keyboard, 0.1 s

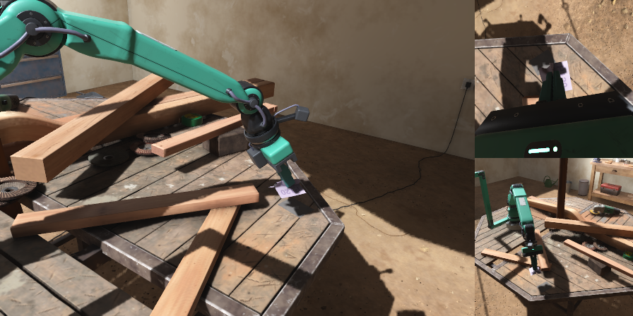R 126 364 683, 47 86 20, 38 0 -92, 2. Camera 469, 2 42 91, 100 -5 0

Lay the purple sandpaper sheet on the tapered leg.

> a3 r3 w8 x1
